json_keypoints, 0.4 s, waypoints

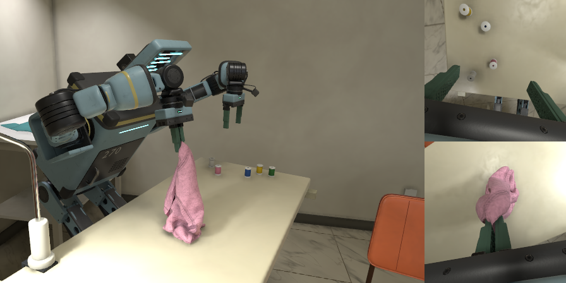R 526 -196 1001, 25 -4 -97, -18 -98 -1, 3. L 496 244 997, 0 0 -100, 0 -100 0, 110. Base. Camera 1062 -1034 1303, -44 86 -27, 88 47 5
{"right": {"points": [496.2, -191.5, 1117.4, 528.4, -184.9, 1001.4, 524.3, -207.6, 1001.2]}, "left": {"points": [496.0, 244.3, 1117.3, 496.0, 179.3, 997.3, 495.8, 309.3, 997.2]}, "base": [0.0, 0.0, 0.000]}

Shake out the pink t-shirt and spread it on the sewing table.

{"right": {"points": [487.2, -146.9, 1080.1, 514.5, -139.9, 962.9, 510.1, -161.1, 962.7]}, "base": [-0.1, 0.0, 0.000]}
